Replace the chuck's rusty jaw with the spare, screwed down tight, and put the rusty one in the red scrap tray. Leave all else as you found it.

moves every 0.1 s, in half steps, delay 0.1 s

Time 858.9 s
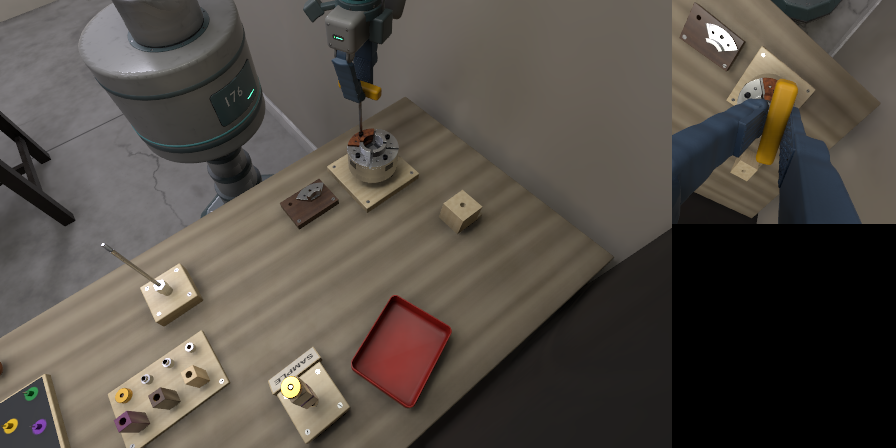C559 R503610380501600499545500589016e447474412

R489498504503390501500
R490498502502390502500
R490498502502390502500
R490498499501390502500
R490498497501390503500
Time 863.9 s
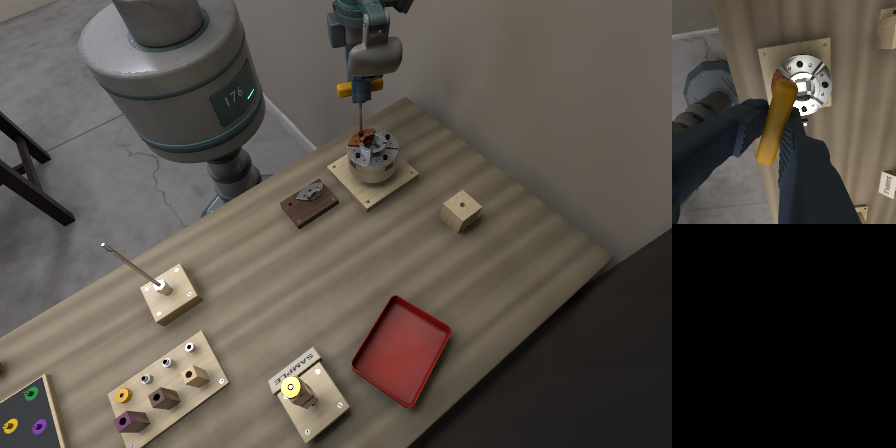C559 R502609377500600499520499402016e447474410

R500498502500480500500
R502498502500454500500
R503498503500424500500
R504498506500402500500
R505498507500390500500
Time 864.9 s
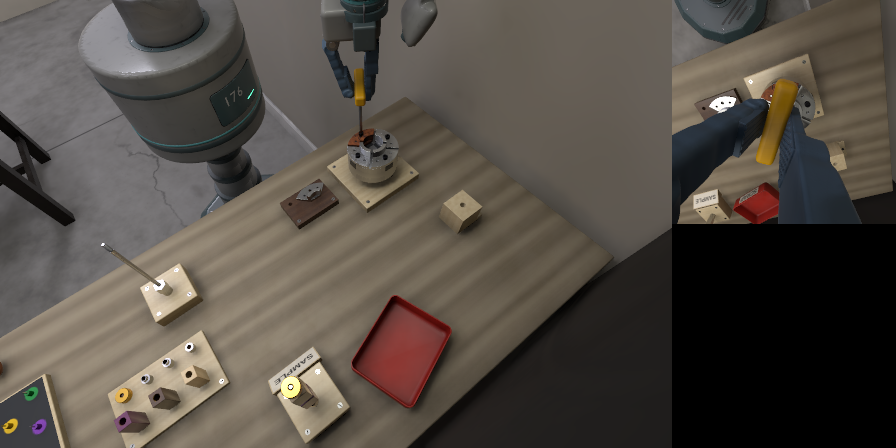C559 R504609379501600499599499510016e447474411

R494498509502390500500
R493498510502388501500
R491498509502388501500
R491498508501388501500
R490498506501388502500
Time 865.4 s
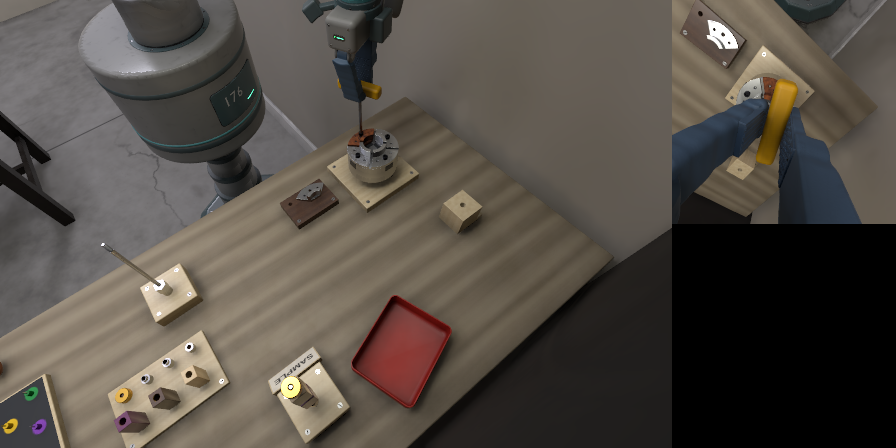C559 R503609381501600500541500591016e446473412

R489498504501388502500
R490498501502388502500
R490498499502388502500
R490498499501388503500
R492498498499392502500
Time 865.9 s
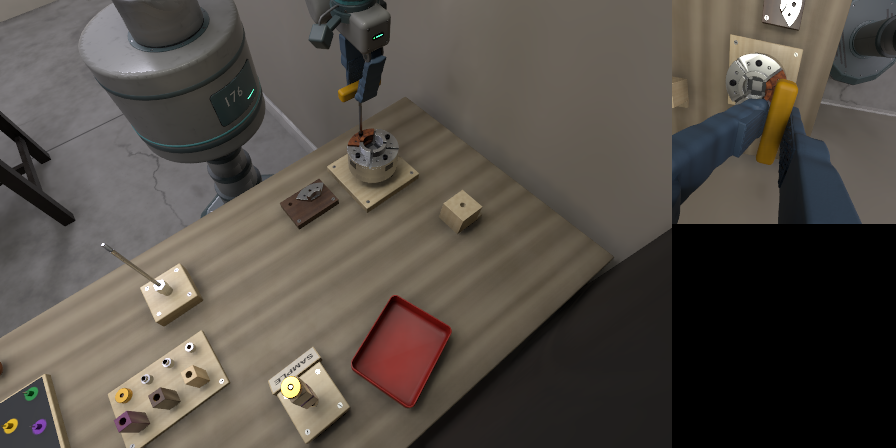C559 R501609380501600501441500581016e446473411

R493498499499414501500
R494498499501440502500
R496498500501468502500
hold
hold
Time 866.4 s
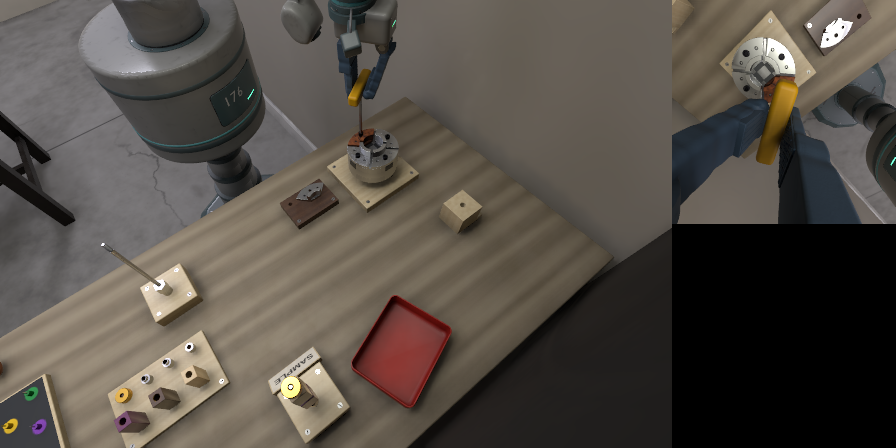C559 R500609380500600501406500534016e445473411

R496486501
R498474501
R507464495
R520462484500504500500
R543474465500508500500
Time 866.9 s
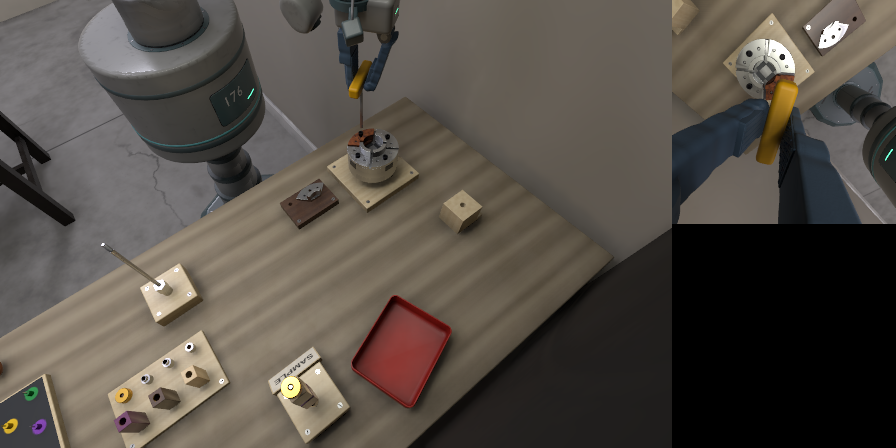C559 R501604379499600501406499535016e443472412

R564490448500510500500
R577500439500514500500
R581500435499516498500
R582496434498516496500
R584496434498518496500
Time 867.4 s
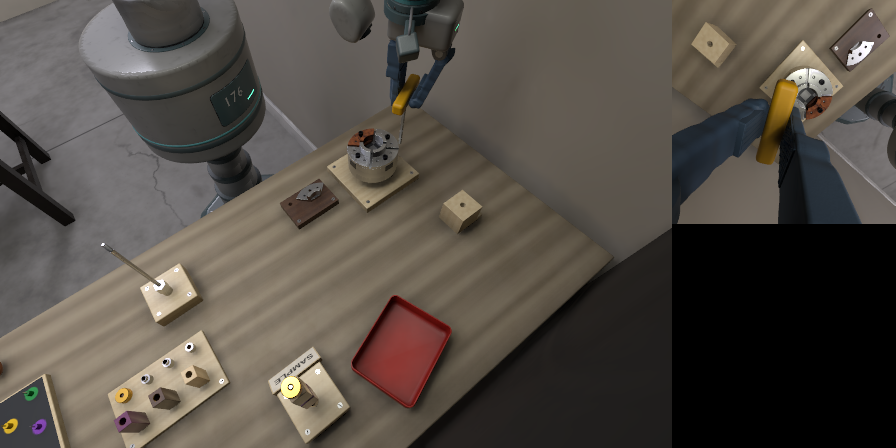C559 R520602364498600502411498546016e454480405

R583496435499518498500
R583498436499516498500
R575504439498516497500
R561514450498514497500
R540538469499510498500
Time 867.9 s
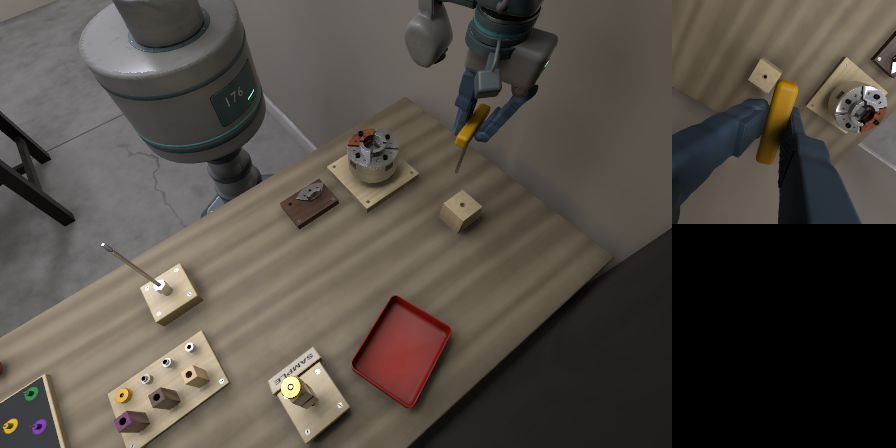C559 R542603346499600502419498559016e468497394

R519558486497508500500
R505558496
R498542501
R497524503
R498510501
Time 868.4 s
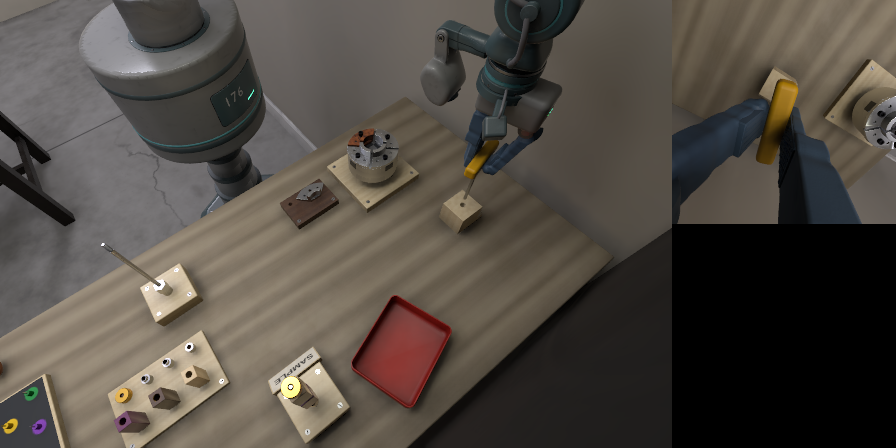C559 R546616343499600501422499563016e475507389

R500502503
hold
hold
hold
R498506501502500499500
R500518500500500497500
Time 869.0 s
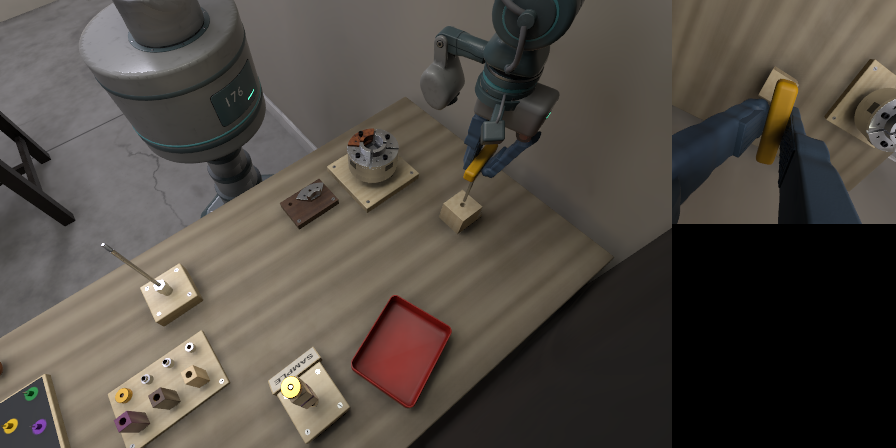C559 R546617343500600501422499562016e475508389

R500526500
R500530503
R500538503
R498546501
R498538501
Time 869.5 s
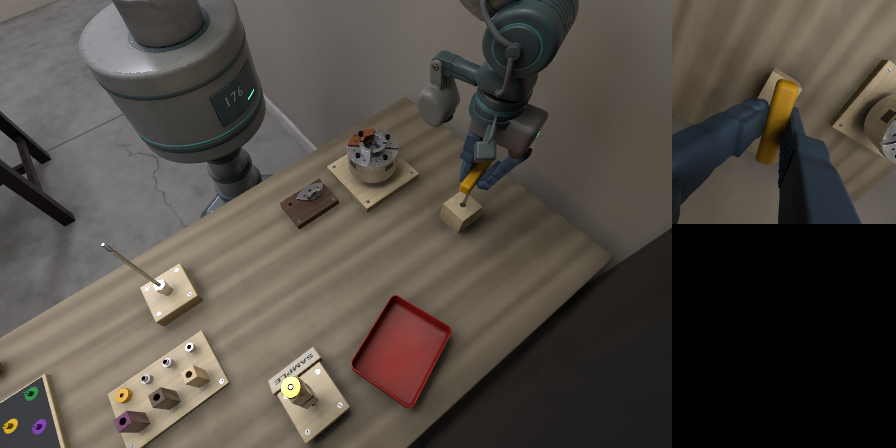C559 R546627343500600501422500562016e477512388

R498524501502500499513
hold
hold
hold
R497498503
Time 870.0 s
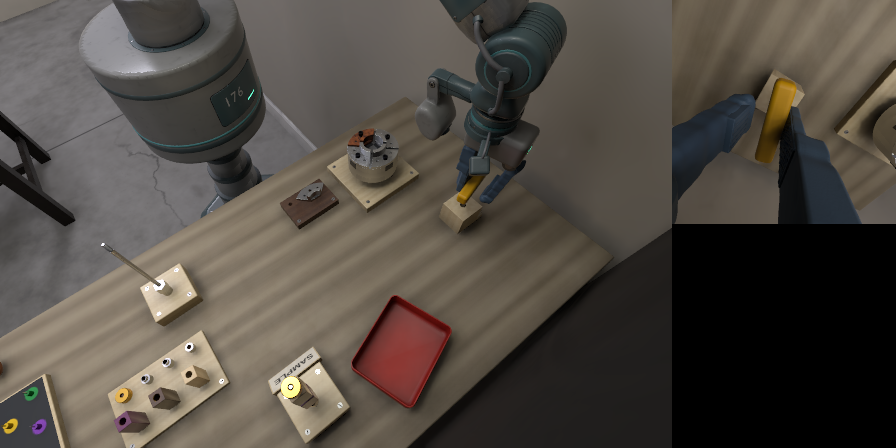C559 R546632343501600502422499562030e478516386

hold
hold
hold
R498480504
R497464505
R494454505
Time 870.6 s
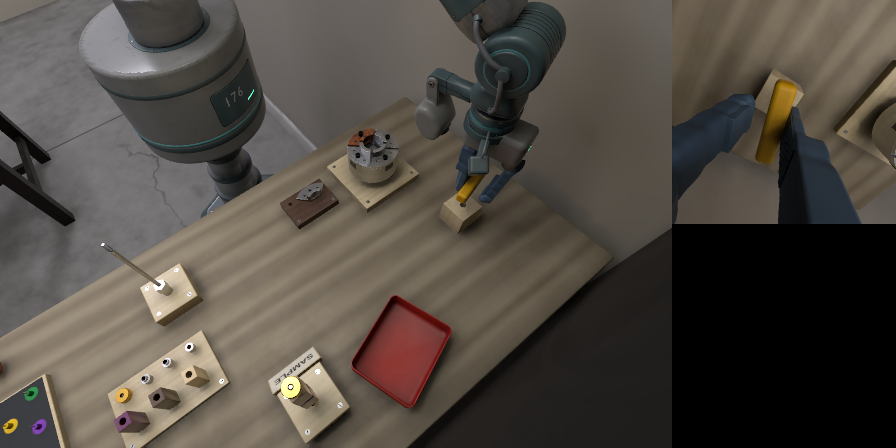C559 R546631343501600502422499562030e478515387

R492458506498502501500
R481472515497506502500
R467490526494512505497
R463496528491522511497
R466496525489530515500
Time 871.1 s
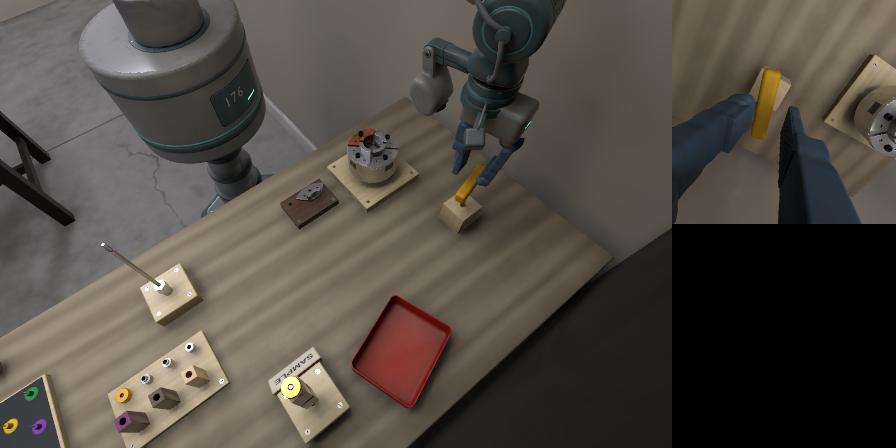C559 R542623346499600499425500566030e475507390

R470498524490532515500
R467498524490534518500
R458498530487548526500
R449496538486562534497
R445496541489568540500
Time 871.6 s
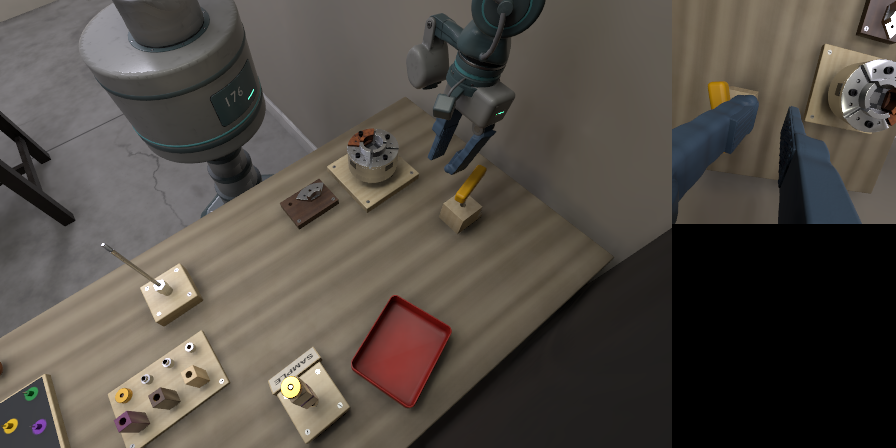C559 R533623353481598492452498588027e476504396

R445496545494568543500
R444496547501570544500
R445494549507570541497
R444494548512570540500
R446494551517570540500
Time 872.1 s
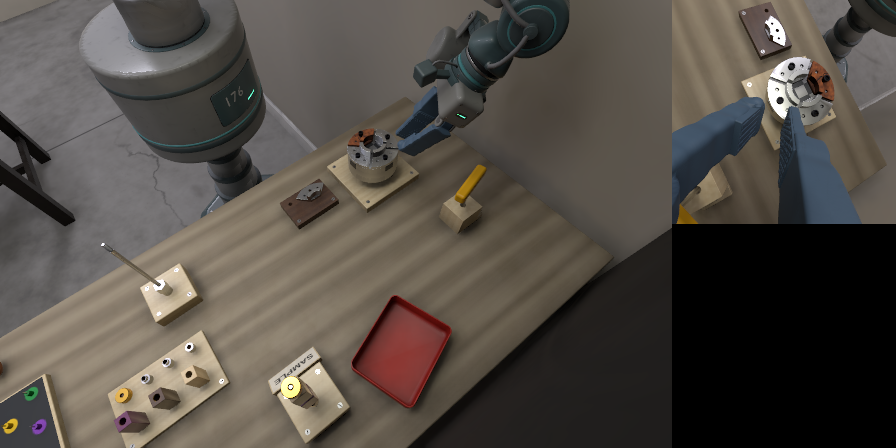C559 R519622365446583512515496599021e483515394

R449494552522570538500
R453492551526568533497
R451492552528562526500
R451494552525550519500
R461504541516530510500
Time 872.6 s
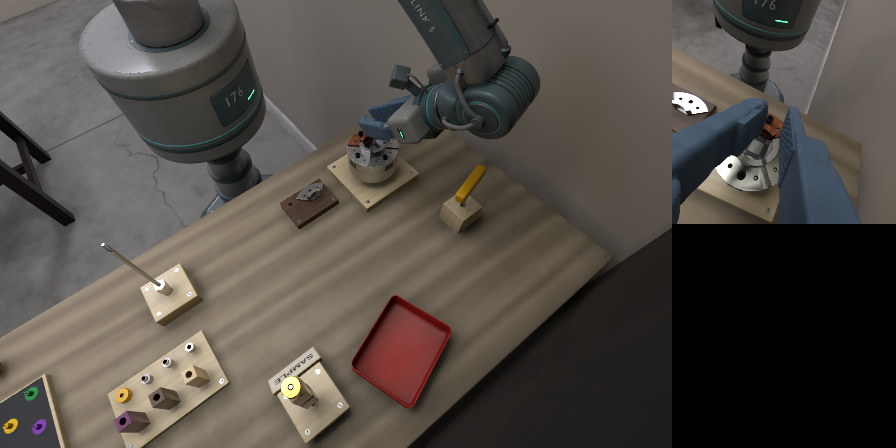C559 R506621379445558561571494570018e480524382

R477516525507514504500
R490518513
R496514504
R499508501
hold
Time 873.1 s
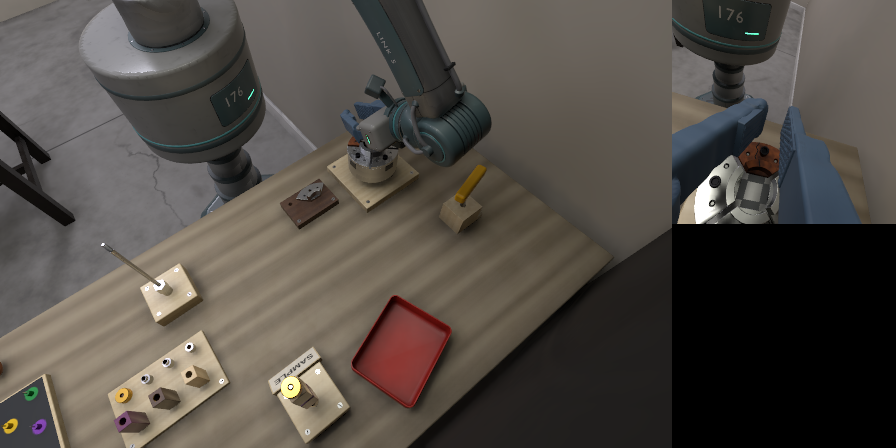C559 R500624384452550572581493559018e477524379

R499500501
hold
hold
hold
R499510501501498499500
R499522501501496499500
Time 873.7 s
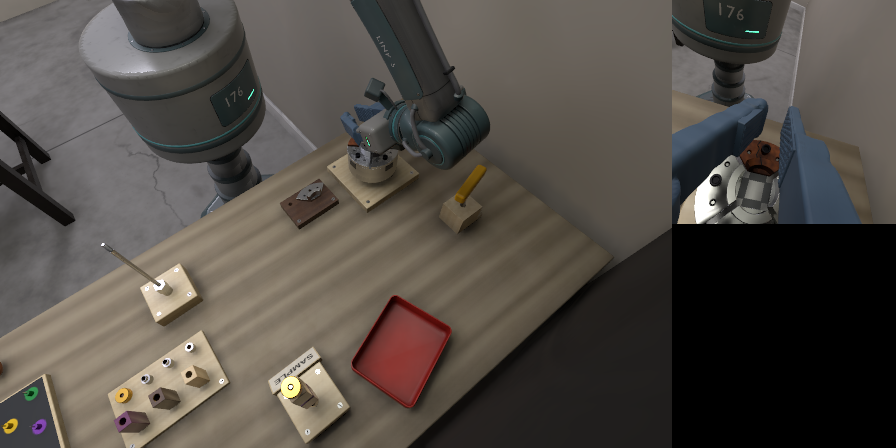C559 R500625384452550572581493559018e478525379

R497526503
R497522503
R497516500
R496510499
hold
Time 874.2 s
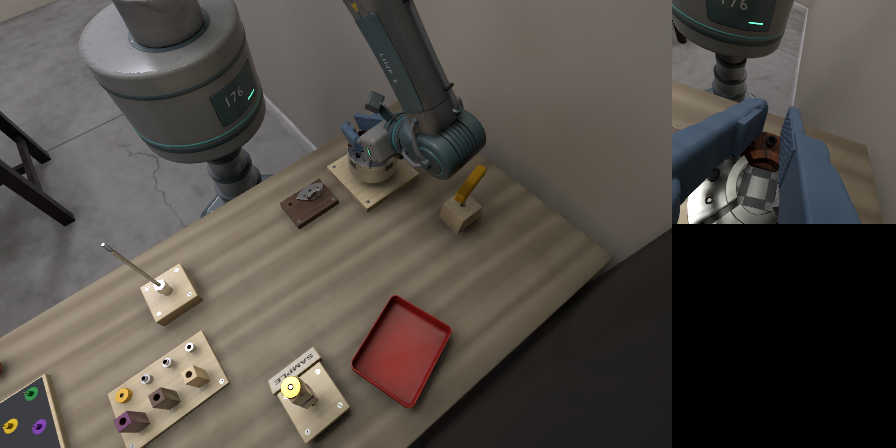C559 R500631384451550572580492560018e479529378

hold
R499500501499500499483
hold
hold
hold
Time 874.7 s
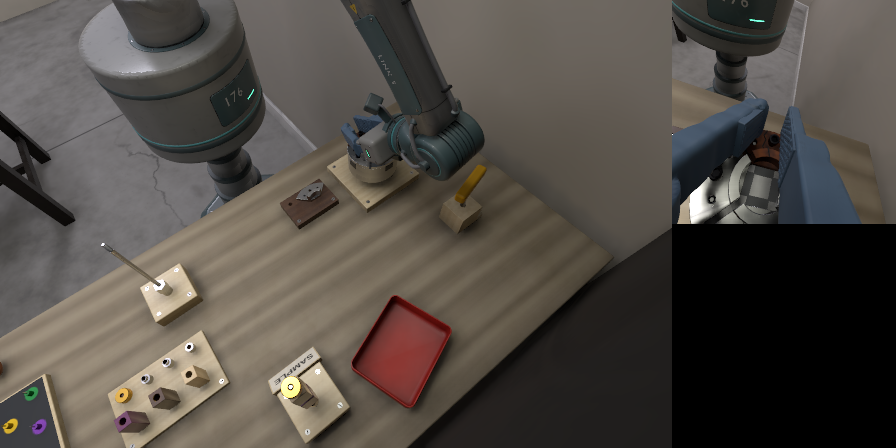C559 R499631384451550571580492560012e479529377

hold
hold
hold
hold
R499492501
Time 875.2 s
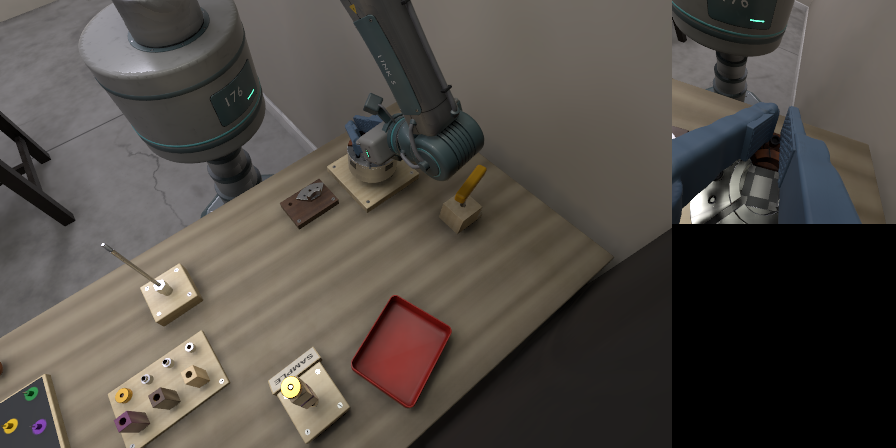C559 R499631384451550571580492560007e479529377

R500484503
R500470503
R499464501
R490472496
R480486489
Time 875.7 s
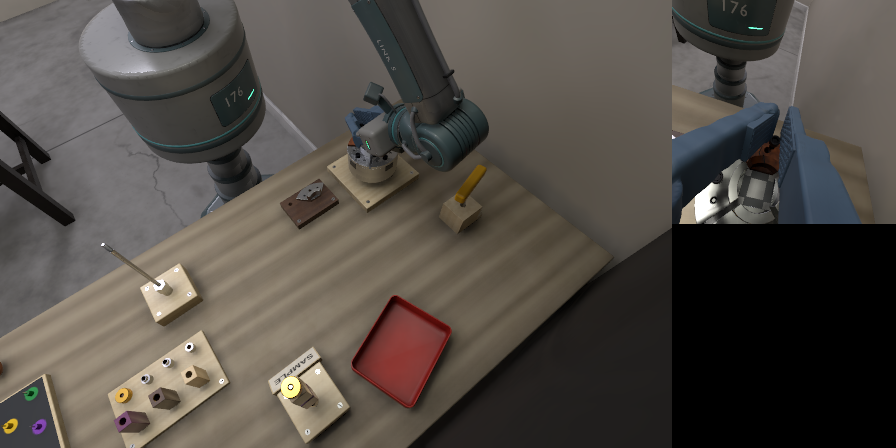C559 R499626384451551571580492560007e478525378

R462494473501508501500
R442496459500516500500
R426498447501524499500
R421498444501530499500
R428508446498532499500
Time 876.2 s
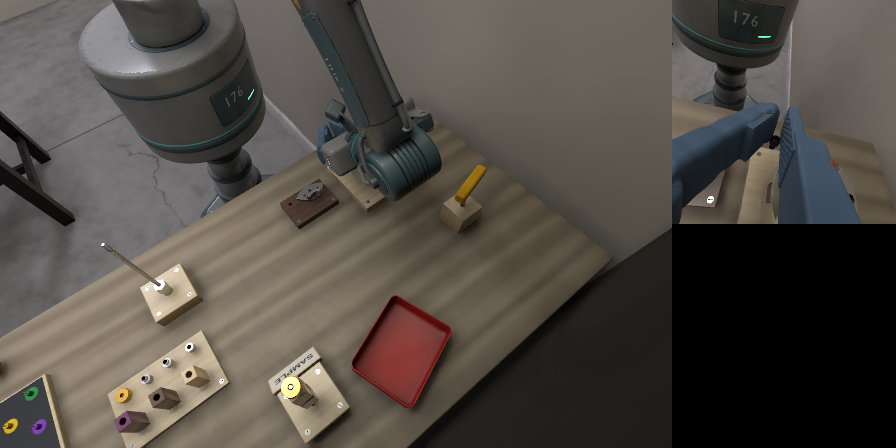C559 R486625373462550578587491548007e469521370

R438520455498530499500
R462544471500526500500
R482562487500520500500
R496558498498512499500
R499542502
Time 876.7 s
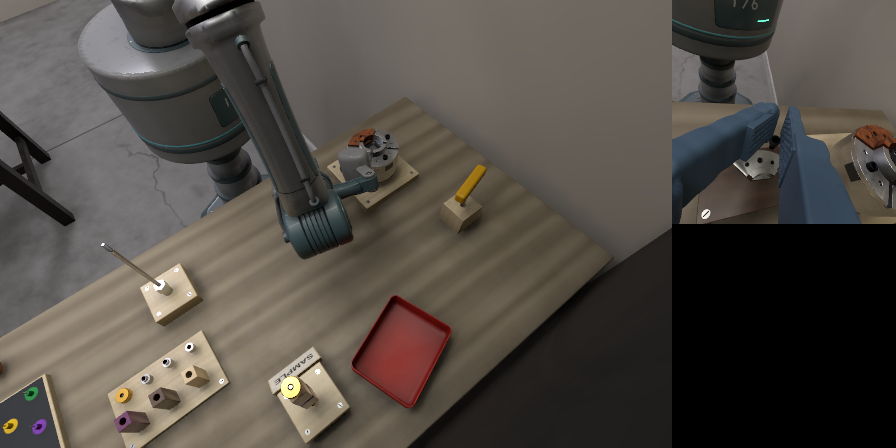C559 R474636365483549585596490525007e455525357

R498524504
R498514504
R499508502
R499506502
hold
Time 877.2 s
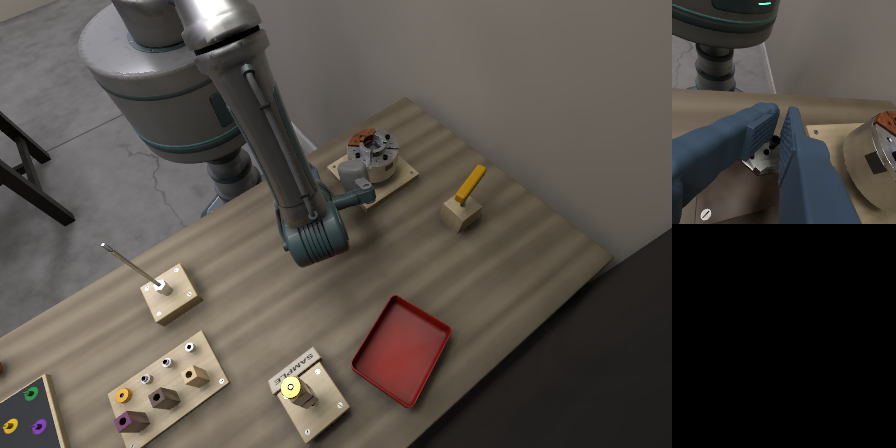C559 R474642364484550585596490524007e455530355

R498500504
hold
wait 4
R499500502
R499504502
R499508502
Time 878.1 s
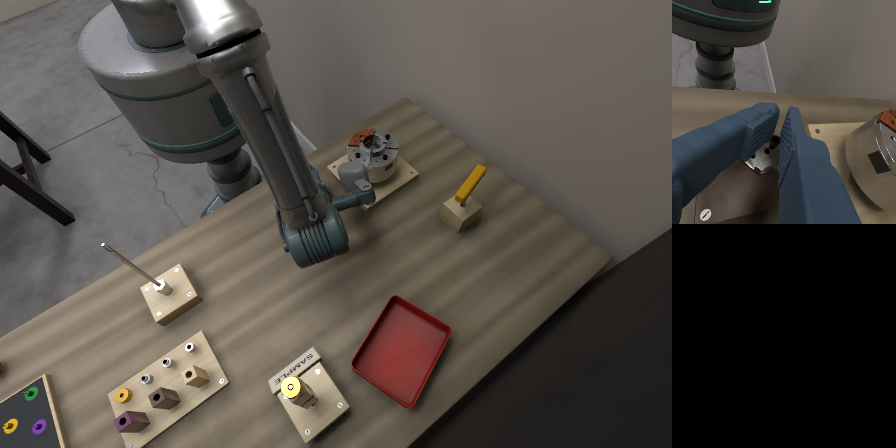C559 R474643365484550585596490524007e455531355

R498510504
R498508504
R499508502
R499508502
R499506502
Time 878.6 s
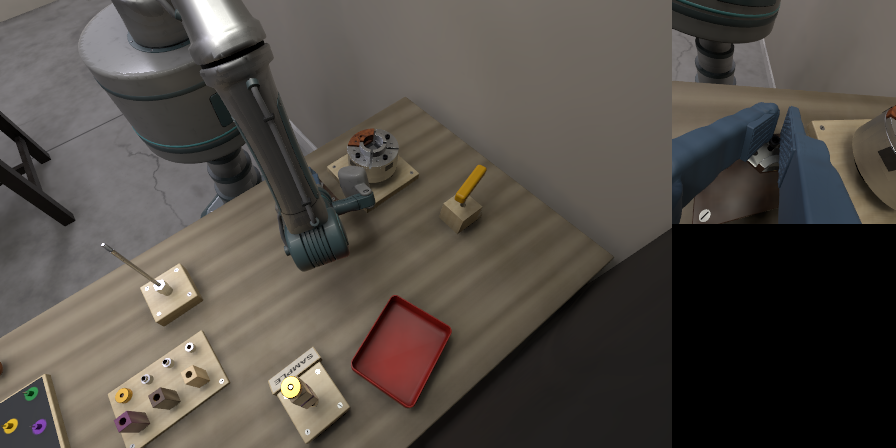C559 R474646365484550585596490524007e456533354

R499504502
R499502502
R498502504
hold
hold
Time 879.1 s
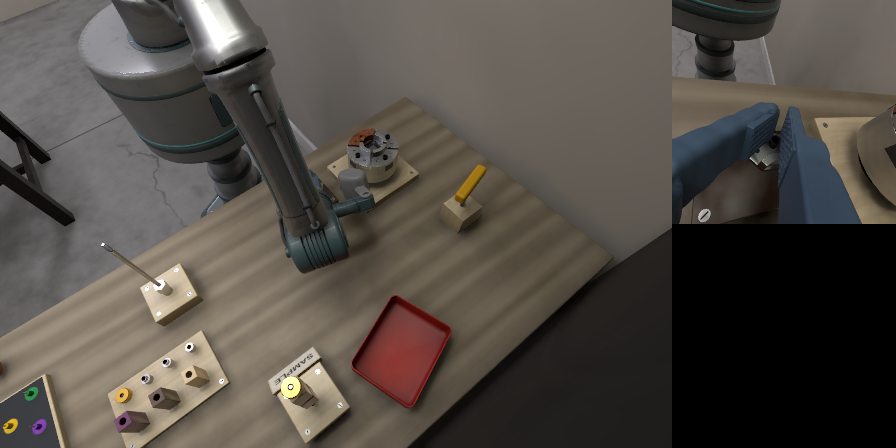C559 R474647365484550585596490524007e456535354

hold
R499498502500500500510
hold
hold
hold
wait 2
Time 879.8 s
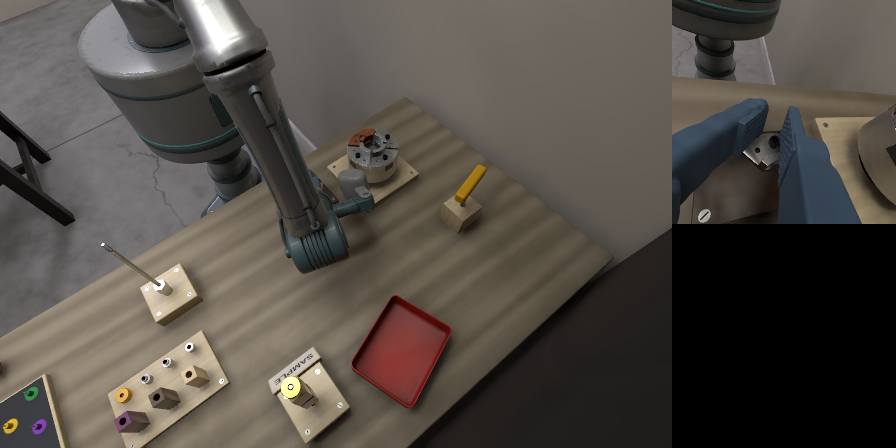C559 R474647365484550585596490524017e456535354

hold
hold
R503486503
R503472503
R501454503500494500500
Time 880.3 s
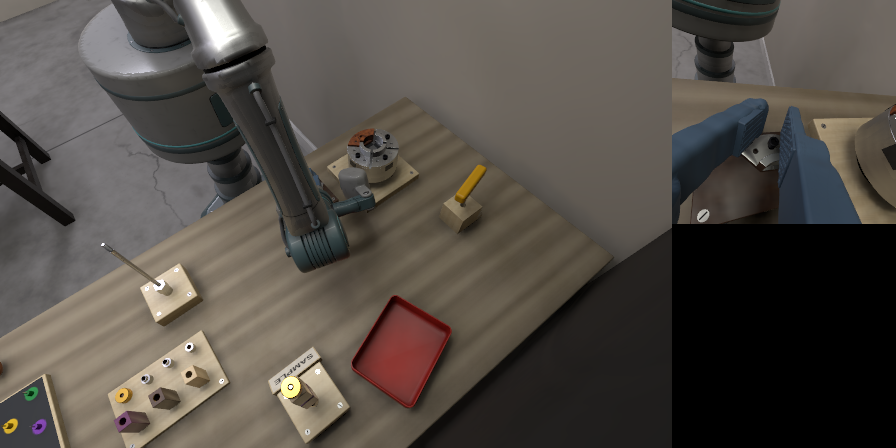C559 R475646365484550585596490524017e456534354

R497440501498486499500
R495434502498462499500
R493438501496438500500
R497448501496424500500
R498458499496422499500
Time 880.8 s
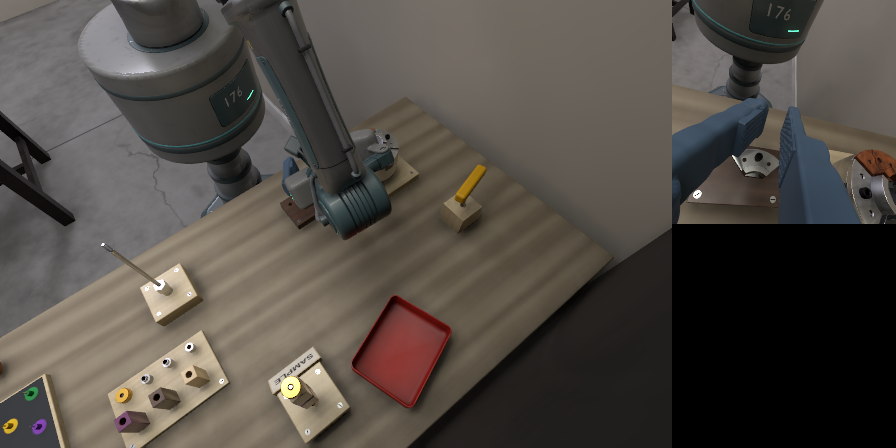C559 R474631364457553573583490555017e461524362

R501466499497420500500
R507468500496420498500
R513472504496420497500
R518476504497422497497
R525482505499422496500
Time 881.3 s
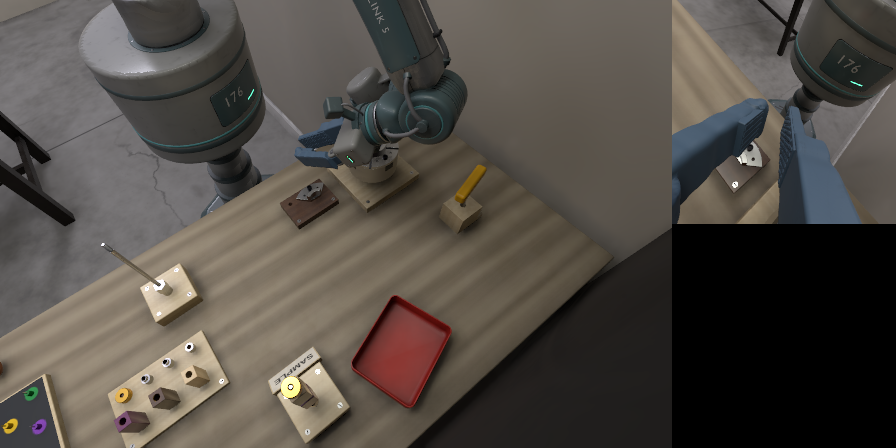C559 R476623364421556524524492597017e475515382

R530486507500422496500
R535492510498422496500
R539494510499422496500
R543496511500422496500
R547498514500424496500
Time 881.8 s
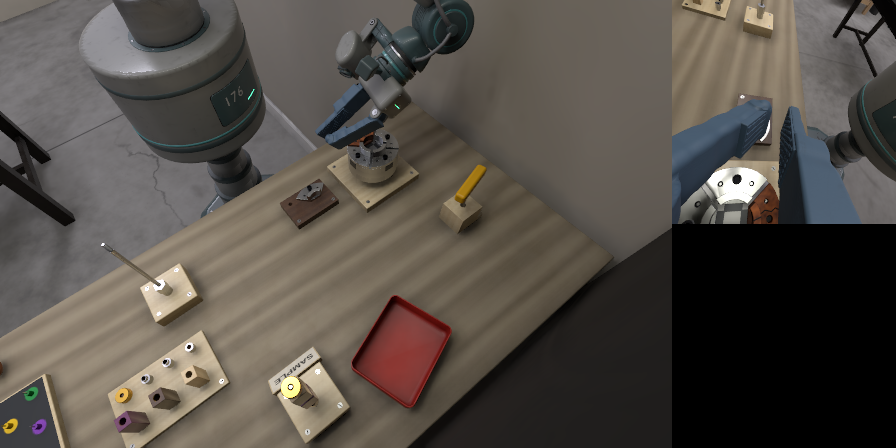C559 R485620366427559465452492587014e481505405

R552498521501432496500
R555500523502446496500
R540508517503468498500
R522516510502486499500
R508518502
